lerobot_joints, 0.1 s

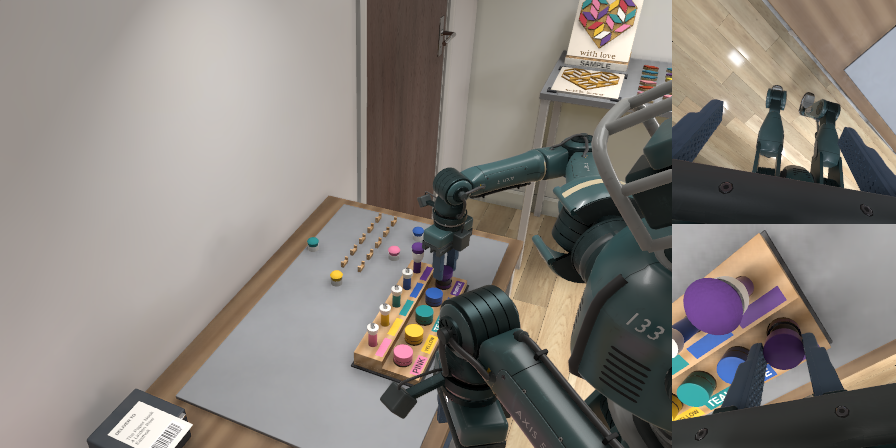R joints 102 119 -107 133 -99 89 -111, 215 -449 71, 0 0 -100, -80 -60 0, 35. L joints 117 43 -88 111 116 -101 71, 376 153 287, 0 0 -100, 0 -100 0, 110. Torso joints 385. Base. Camera 556 577 913, -9 -82 -56, -99 12 -3
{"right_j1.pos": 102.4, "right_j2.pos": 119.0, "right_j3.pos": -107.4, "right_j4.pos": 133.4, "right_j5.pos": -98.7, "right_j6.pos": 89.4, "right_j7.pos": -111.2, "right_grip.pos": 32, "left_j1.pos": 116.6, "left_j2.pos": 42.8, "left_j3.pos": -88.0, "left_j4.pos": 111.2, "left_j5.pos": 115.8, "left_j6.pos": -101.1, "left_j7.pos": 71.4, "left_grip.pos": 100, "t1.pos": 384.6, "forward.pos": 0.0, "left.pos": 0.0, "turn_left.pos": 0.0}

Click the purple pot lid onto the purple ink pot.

{"right_j1.pos": 101.4, "right_j2.pos": 118.7, "right_j3.pos": -109.5, "right_j4.pos": 133.0, "right_j5.pos": -100.4, "right_j6.pos": 86.9, "right_j7.pos": -111.1, "right_grip.pos": 0, "left_j1.pos": 116.6, "left_j2.pos": 42.8, "left_j3.pos": -88.0, "left_j4.pos": 111.2, "left_j5.pos": 115.8, "left_j6.pos": -101.1, "left_j7.pos": 71.4, "left_grip.pos": 100, "t1.pos": 384.6, "forward.pos": -0.1, "left.pos": -0.2, "turn_left.pos": 0.0}
